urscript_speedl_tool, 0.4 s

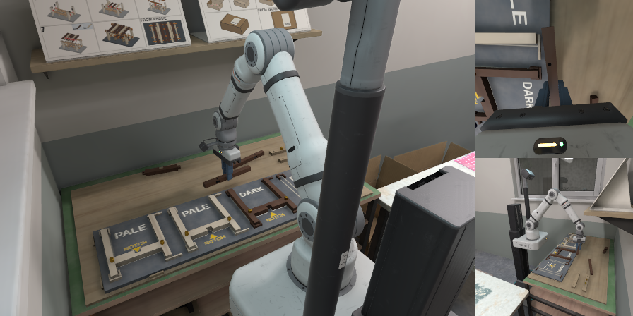R -46 676 1008, 0 100 0, -56 0 83, 17. Base. Camera 751, -1 51 86, 100 1 0

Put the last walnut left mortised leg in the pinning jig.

speedl(in_tool([-0.088, -0.080, -0.003, -0.01, 0.00, -0.70]), a=5)
rq_move(254)
set_base([0.000, 0.000, 0.000])
